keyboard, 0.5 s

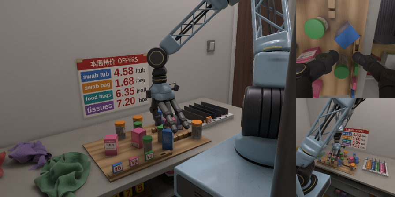R 45 360 867, 3 100 -4, 53 -5 -85, 24, tips 0 -25 176, 30 123 159, 0 22 178, -30 124 157. Camera 499, -1 28 96, 100 4 0

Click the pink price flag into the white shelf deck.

> a90 f5 s94 e1
